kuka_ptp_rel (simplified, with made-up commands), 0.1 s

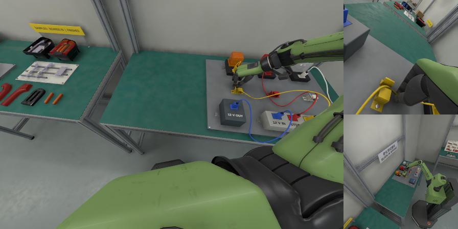R joints -46 121 80 47 70, 485 -431 16, 7 -2 -100, 46 89 1, 0, tips 16 40 125, 16 53 126, 6 45 64, -10 42 57. Torso joints 545. Base. Camera 115 -12 473, 48 -9 -87, -18 -98 0

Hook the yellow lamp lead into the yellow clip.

PTP_REL {A1 -0.37, A2 0.64, A3 -0.11, A4 -0.06, A5 -1.79}
SET_thumb({thumb_x 0.3, thumb_y -1.3, thumb_z 0.4})
SET_index({index_x 0.1, index_y 0.9, index_z 0.7})
